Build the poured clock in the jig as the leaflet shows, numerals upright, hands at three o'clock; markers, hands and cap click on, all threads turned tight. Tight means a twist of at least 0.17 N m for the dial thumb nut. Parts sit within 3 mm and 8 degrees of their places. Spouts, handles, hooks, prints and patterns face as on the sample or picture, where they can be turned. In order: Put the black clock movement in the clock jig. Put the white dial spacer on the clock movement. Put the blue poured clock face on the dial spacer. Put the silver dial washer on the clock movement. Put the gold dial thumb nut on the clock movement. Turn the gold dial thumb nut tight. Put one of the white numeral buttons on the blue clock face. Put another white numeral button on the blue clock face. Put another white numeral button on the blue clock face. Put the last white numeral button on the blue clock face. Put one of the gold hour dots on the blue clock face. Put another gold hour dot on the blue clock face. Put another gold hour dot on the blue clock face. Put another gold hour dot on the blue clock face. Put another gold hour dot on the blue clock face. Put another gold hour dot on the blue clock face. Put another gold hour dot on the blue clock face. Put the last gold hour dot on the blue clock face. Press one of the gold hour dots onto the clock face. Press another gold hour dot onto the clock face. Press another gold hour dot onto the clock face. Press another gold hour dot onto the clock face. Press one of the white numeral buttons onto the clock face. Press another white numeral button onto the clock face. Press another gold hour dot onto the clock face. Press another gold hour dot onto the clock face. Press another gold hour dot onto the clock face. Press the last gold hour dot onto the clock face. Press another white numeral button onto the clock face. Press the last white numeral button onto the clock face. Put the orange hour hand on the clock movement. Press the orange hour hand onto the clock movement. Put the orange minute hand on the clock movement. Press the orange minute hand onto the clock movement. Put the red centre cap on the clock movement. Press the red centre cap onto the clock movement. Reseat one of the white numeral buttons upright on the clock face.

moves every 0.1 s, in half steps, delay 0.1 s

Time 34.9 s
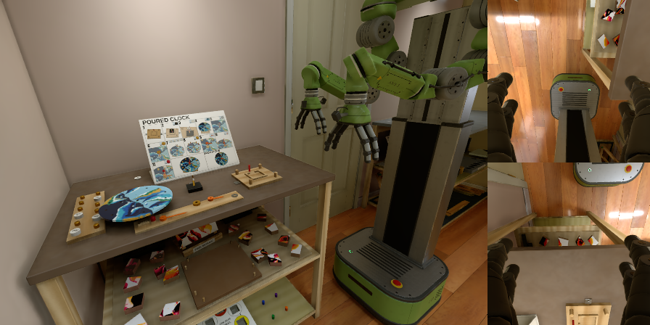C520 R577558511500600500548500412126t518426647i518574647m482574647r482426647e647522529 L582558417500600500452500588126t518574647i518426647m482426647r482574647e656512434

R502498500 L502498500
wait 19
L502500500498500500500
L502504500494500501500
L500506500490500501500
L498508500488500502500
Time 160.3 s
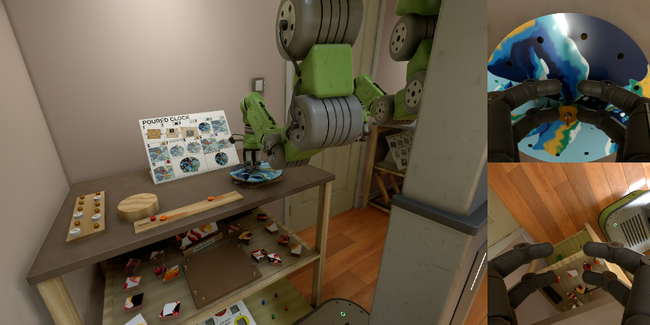C520 R627574501500600500501500400030t518477631i518523631m482523631r482477631e620529427 L503585456493600500496500600015t518516631i518485630m482483631r482517631e527545385

L501498506500552500500m500510496
L500500502500532500500t500506500i500494500m500503496r500497496
Lt500507500i500492500m500501496r500499496
Lm500500497r500501497
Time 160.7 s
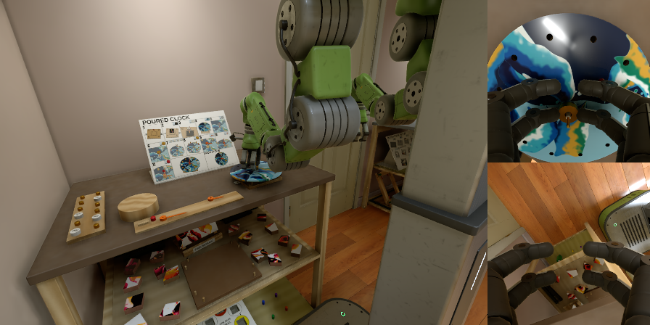C520 R627574501500600500501500400030t518477631i518523631m482523631r482477631e620529427 L504585458493600501529501596020t518519631i518482630m482483630r482517630e527546386

Lt500503500m500499498r500501498
Lm500498499r500502499
Lm500497500r500502500
Lm500496502r500503502
Lr500503503
L500498498500492500500m500498502r500503502
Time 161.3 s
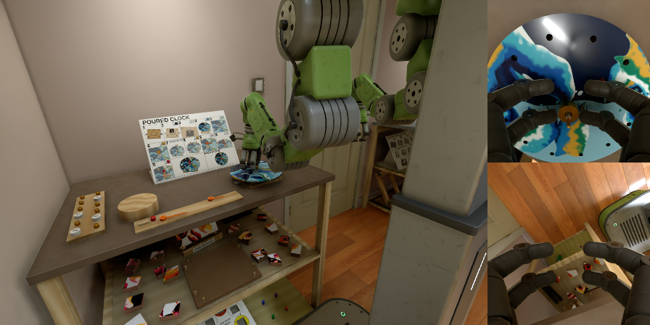C520 R627574501500600500501500400030t518477631i518523631m482523631r482477631e620529427 L504585458493600502529500596031t518523631i518477631m482479628r482520628e527546386

L499498494500478500500r500502501
L499500490502460500500m500499501
L498500488502442500500
L502500486500422500500
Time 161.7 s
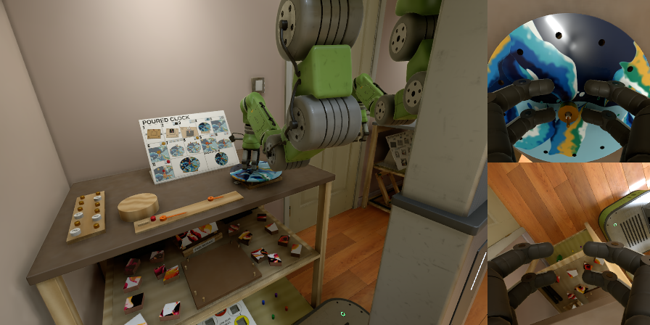C520 R627574501500600500501500400030t518477631i518523631m482523631r482477631e620529427 L503585457493600501513500599031t518523631i518477631m482477630r482523630e527546385

L504498485500404500500
L506498483500394500500
L508498483500390500500
L512500486500390500500
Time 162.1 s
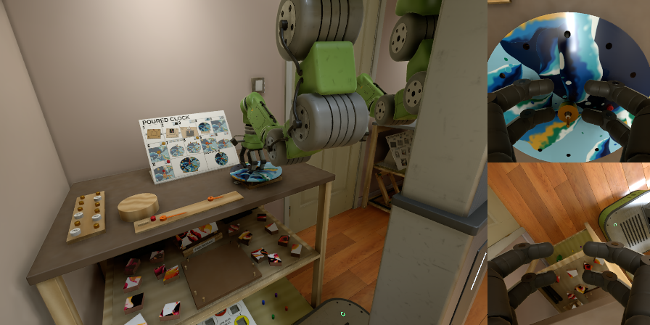C520 R627574501500600500501500400030t518477631i518523631m482523631r482477631e620529427 L504585455494600497456500590031t518523631i518477631m482477631r482523630e527541384

L515500490500390500500e500478498
Re500508502 L515498494500392500500e500480500
L516498496500390500500e500480498
L516500498500390498500
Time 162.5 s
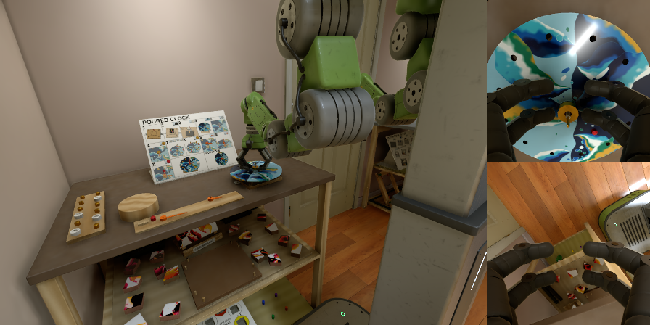C520 R627574501500600500501500400030t518477631i518523631m482523631r482477631e620529427 L507585452498600493402500519031t518523631i518477631m482477631r482523630e528536383

L516500502500390500500
L515500504500390500500
L513498508502390500500
L510498511502390500500e500496500
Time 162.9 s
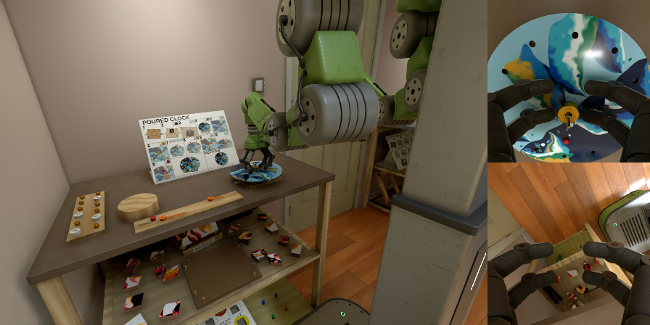C520 R627574501500600500501500400030t518477631i518523631m482523631r482477631e620529427 L511585453504600494420499441031t518523631i518477631m482477631r482523630e528531382

L508498513500392500500e498508502
L504498516500392500500e499504504
L500498514500390500500e498498502
L498500512502390500500e500502500
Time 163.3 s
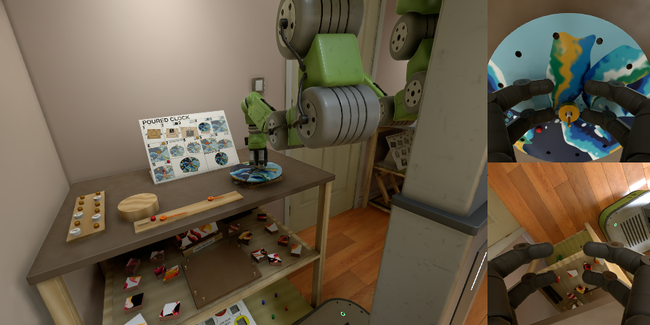C520 R627574501500600500502500400030t518477631i518523631m482523631r482477631e620530427 L513585456507600499489500401031t518523631i518477631m482477631r482523630e528531383

L494500513502390500500e500502500
L492498511500390500500e500504502
L489498510500390500500e500500502
L487500506500390500500e500500500
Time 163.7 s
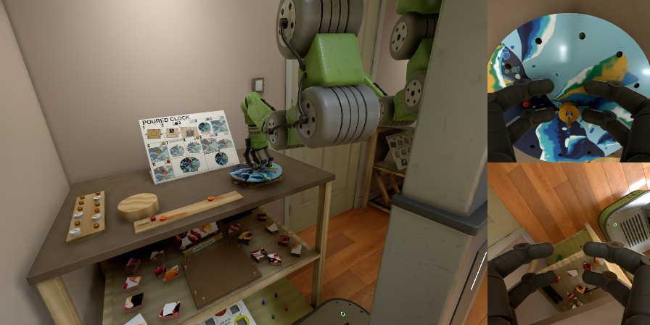C520 R627574501500600500501500400030t518477631i518523631m482523631r482477631e620530427 L512585459506600504557500418031t518523631i518477631m482477631r482523630e528531383

L484498504502392502500e500500500
L484498502502400502500
L488498498500414500500e500496500
Re500498500 L489500496500432500500e500506502
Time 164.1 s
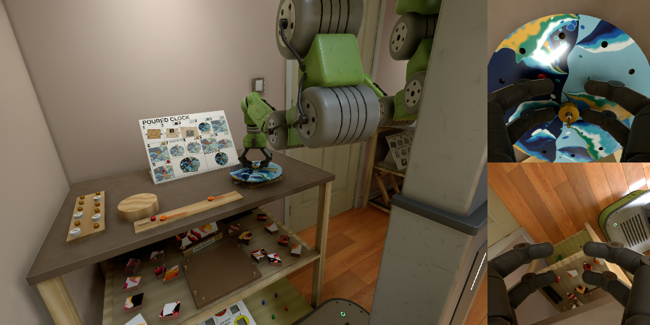C520 R627574501500600500501500400030t518477631i518523631m482523631r482477631e620530427 L508585461500600507600500494031t518523631i518477631m482477631r482523630e528530383

Re500496500 L493500497500450500500e500510502
L495498497500468500500
hold
hold
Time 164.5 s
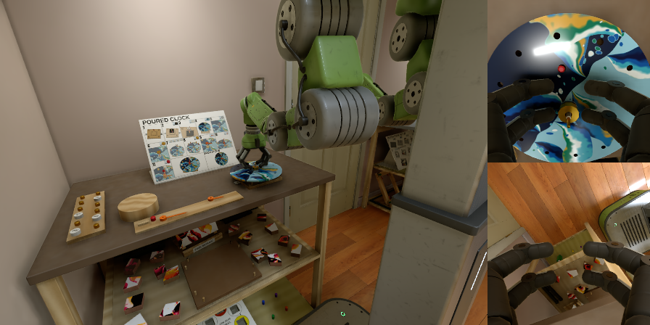C520 R627574501500600500501500400030t518477631i518523631m482523631r482477631e620529427 L506585461498600506594500534031t518523631i518477631m482477631r482523630e528531383

L500500498500500500500
hold
Lt500495500i500505500m500505500r500495500
hold
Lt500495500i500505500m500505500
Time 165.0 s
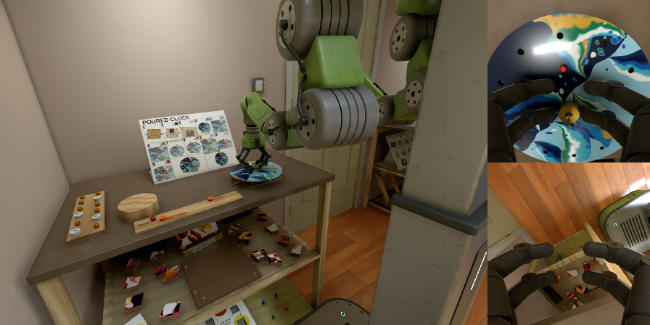C520 R627574501500600500501500400030t518477631i518523631m482523631r482477631e620529427 L506585461498600506594500535027t518521631i518478631m482479631r482521630e527531383

Lt500497500i500505500m500504500r500496500
Lt500498500i500503500r500501500
Lt500503500i500501500m500501500r500499500
Lt500498498i500506497m500508496r500492496
Lt500492495i500514492m500516491r500483491
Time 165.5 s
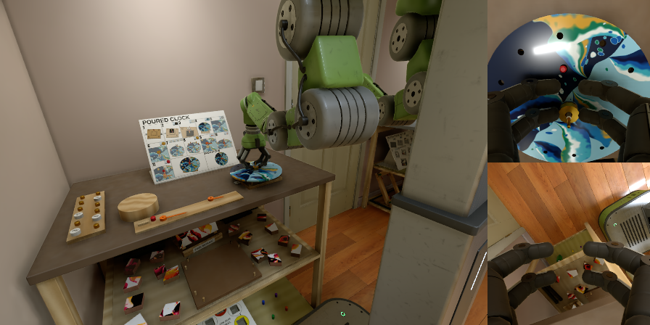C520 R627574501500600500501500400030t518477631i518523631m482523631r482477631e620529427 L506585461498600506594500535018t518517631i518484631m482482631r482520631e527531383

Lt500487492i500520487m500522486r500477486
Lt500491495i500514491m500520488r500480488
L502498498502508500500t500505505i500489507m500501501r500498501
L506496497502522500500t500506505
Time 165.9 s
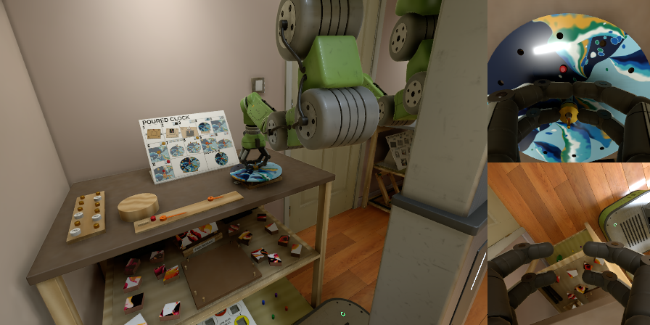C520 R627574501500600500501500400030t518477631i518523631m482523631r482477631e620529427 L506585461498600506594500535000t518510625i518497623m482483630r482518630e528531383

L508498499500542500500
L510500499500560500500r500497499
L512500498500578500500t500501501m500503499r500496499
L515500494500594500500
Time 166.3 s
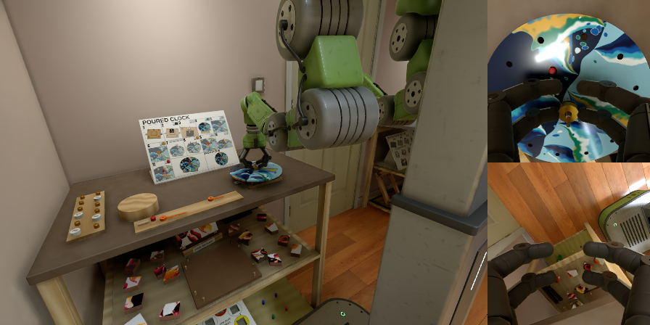C520 R627574501500600500501500400030t518477631i518523631m482523631r482477631e620529427 L508585461500600507600500506015t518515630i518485631m482482632r482518632e528532383

L515500492500606500500m500504498r500495499
L515500490500610500500
L512500486500610500500m500505498
L510500484500610500500m500505498r500495498
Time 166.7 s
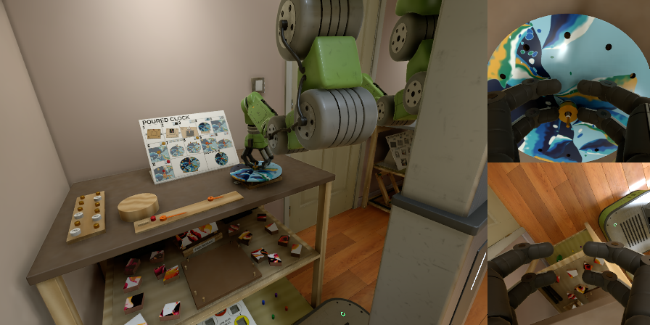C520 R627574501500600500501500400030t518477631i518523631m482523631r482477631e620529427 L511585460504600505577500436016t518516631i518484631m482482632r482517632e528534383

L506500483500610500500m500506498
L503500481500608500500m500506497r500495497
L499500482500608500500m500507497
L497500482500610500500r500494497
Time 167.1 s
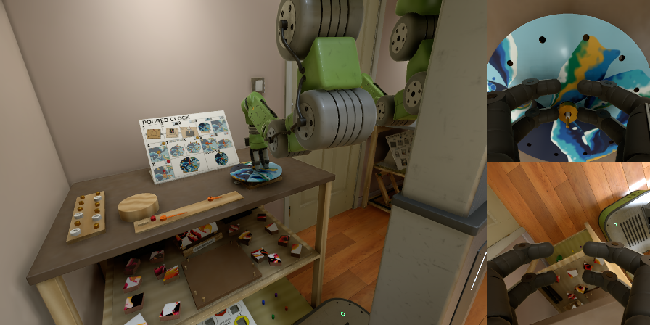C520 R627574501500600500501500400030t518477631i518523631m482523631r482477631e620529427 L513585457506600501505500400016t518516631i518484631m482482632r482517632e528536383

L493500483498610500500m500507497
L490500485498610500500m500507497
L488500488500610500500
L486498490500608500500m500508497r500493497e498502502
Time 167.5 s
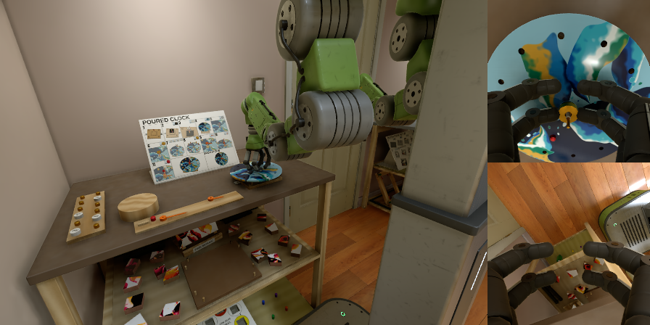C520 R627574501500600500501500400030t518477631i518523631m482523631r482477631e620529427 L511585453505600495430500429016t518516631i518484631m482482631r482517631e528539383

L485498492500608500500e498494502
L483500496500610500500m500508496e500496502
L484500498500610500500m500508496r500492496
L484500502500610500500m500509496e499508504
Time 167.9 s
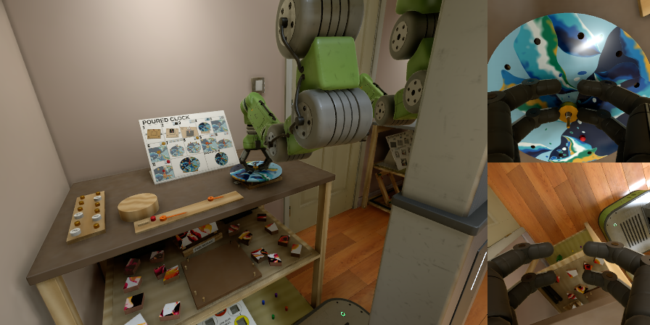C520 R627574501500600500501500400030t518477631i518523631m482523631r482477631e620529427 L508585452500600493400500503016t518516631i518484631m482483631r482517631e527539383

Re500498500 L487500506500610502500e499514506
L487498508500610502500m500509496
L490498512500610500500r500491496
L494500513500610500500
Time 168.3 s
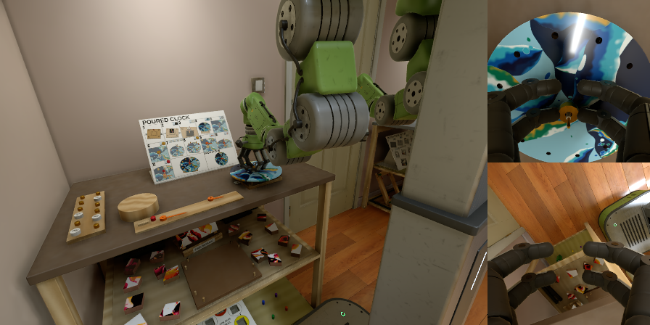C520 R627574501500600500501500400030t518477631i518523631m482523631r482477631e620529427 L505585453495600495434500575016t518516631i518484631m482483631r482518631e527542384

L498500512500602500500
L500498510500588500500m500510496r500490496
L501498508502570500500
L501498506502550502500
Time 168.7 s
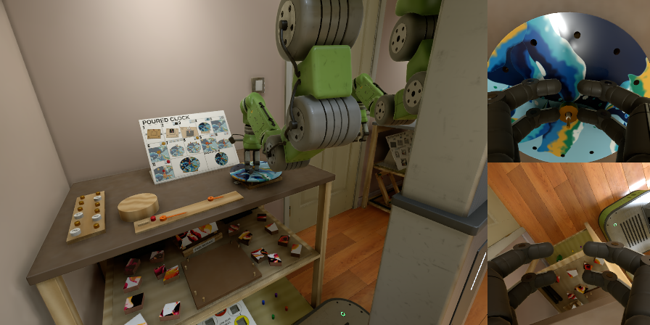C520 R627574501500600500501500400030t518477631i518523631m482523631r482477631e620529427 L503585456493600499496501600016t518516631i518484631m482483631r482517631e527546386

L500500502500532502500t500506500i500494500m500504496r500496496
L500500500t500507500i500492500m500501496r500499496
Li500493500m500500496r500500496
Lm500499498r500500498
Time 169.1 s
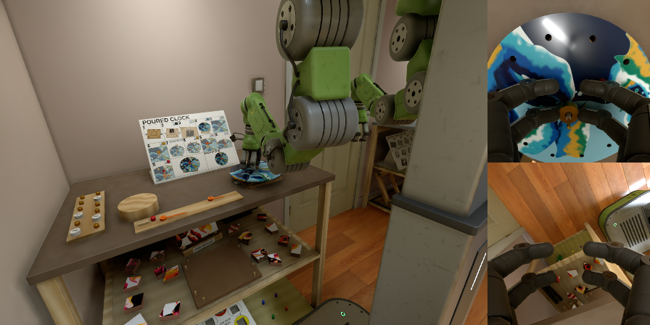C520 R627574501500600500501500400030t518477631i518523631m482523631r482477631e620529427 L504585458493600502529500596024t518520631i518480631m482483630r482518630e527548386

Lm500499499r500501499
Lm500498500r500502500
Lm500497500r500502501
Lm500496502r500503502
L499498496500492500500r500503503
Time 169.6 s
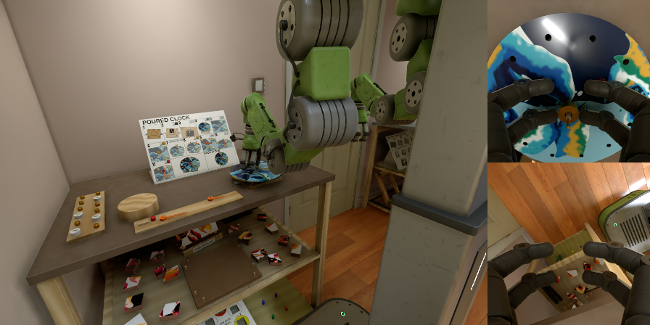C520 R627574501500600500501500400030t518477631i518523631m482523631r482477631e620529427 L504585458493600502529500596031t518523631i518477631m482480628r482520628e527548386

L499498494500478500500m500498502r500503502
L501500492500458500500
L500500488502440500500r500501500
L502500486502422500500
